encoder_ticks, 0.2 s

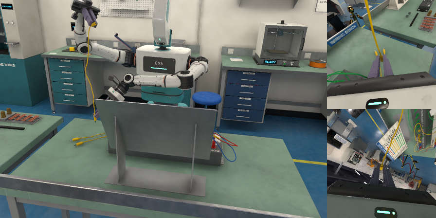R joints 114 41 -46 72 -84 86 158, 560 -194 605, 67 62 -41, -74 58 -33, 13. L joints 88 -3 -94 85 -133 53 59, 530 -230 133, 55 -53 -64, -70 -71 0, 12. Torso joints 360. Base. Camera 1675 448 725, -89 -24 -39, -27 96 3
3348,2511,1520,2862,1088,3024,3845,13,3049,2017,978,3017,537,2654,2721,12,360,0,0,2048

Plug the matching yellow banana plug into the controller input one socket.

3345,2516,1522,2865,1089,3024,3842,0,3050,2018,979,3018,538,2654,2721,0,360,0,0,2048
